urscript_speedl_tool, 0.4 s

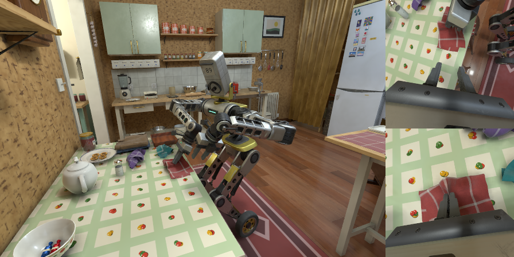R -113 472 888, -54 82 -19, -33 0 95, 3. L 13 377 751, -46 84 30, 87 34 36, 40. Base. Camera 1268, -1 31 95, 100 4 0

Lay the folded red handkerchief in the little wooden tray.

speedl(in_tool([0.052, 0.012, -0.077, 0.00, 0.00, 0.00]), a=5) # right
rq_move(255) # right
speedl(in_tool([0.000, 0.000, 0.000, 0.00, 0.00, 0.00]), a=5) # left
rq_move(163) # left
set_base([0.000, 0.000, 0.000])
